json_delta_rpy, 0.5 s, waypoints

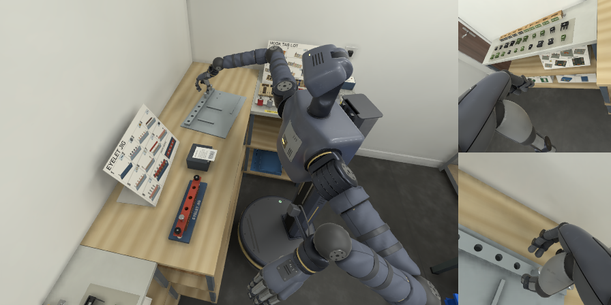R 398 -702 136, 0 1 -100, 82 -57 0, 36, tips 15 21 124, 24 73 126, 7 72 125, -10 41 66, -21 39 59. L 327 442 316, 0 0 -100, -97 -26 0, 96, tips 15 12 123, 21 -106 124, 4 -106 125, -13 -107 122, -28 -104 102. Base. Camera 475 560 990, -13 -64 -76, -98 17 2

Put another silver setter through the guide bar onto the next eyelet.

{"right": {"position": {"x": -14.6, "y": -66.9, "z": -20.9}, "rotation": {"roll": -0.4, "pitch": 0.2, "yaw": -1.1}, "thumb": {"thumb_x": 0.1, "thumb_y": 0.0, "thumb_z": 0.0}, "index": {"index_x": 0.0, "index_y": 0.2, "index_z": 0.0}, "middle": {"middle_x": 0.1, "middle_y": 0.8, "middle_z": 0.0}, "ring": {"ring_x": 0.1, "ring_y": -0.3, "ring_z": -0.6}, "little": {"little_x": 0.3, "little_y": 0.0, "little_z": 0.1}}, "left": {"position": {"x": 0.2, "y": 0.0, "z": 0.0}}}
